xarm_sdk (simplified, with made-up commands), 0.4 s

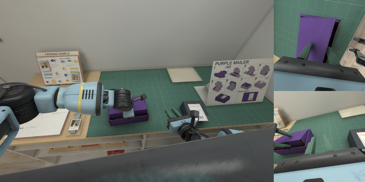R 373 -226 152, 94 9 -34, 8 -100 -4, 26. L 443 -33 107, 36 -18 -91, -93 -1 -37, 51. Base. Camera 106 -12 630, 66 -10 -74, -16 -99 0
right.set_servo_cartesian([372.9, -226.1, 151.9, -172.9, -69.9, -1.8])
right.set_gripper_position(203)
left.set_servo_cartesian([442.8, -33.2, 106.6, -158.1, -9.7, -93.5])
left.set_gripper_position(396)
base.move(0.0, 0.0, 0.0)

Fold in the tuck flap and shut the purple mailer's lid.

right.set_servo_cartesian([372.9, -226.0, 151.7, -172.9, -69.9, -1.8])
left.set_servo_cartesian([440.2, -32.9, 97.6, -154.6, -9.6, -94.1])
left.set_gripper_position(383)
base.move(-0.1, 0.0, 0.0)
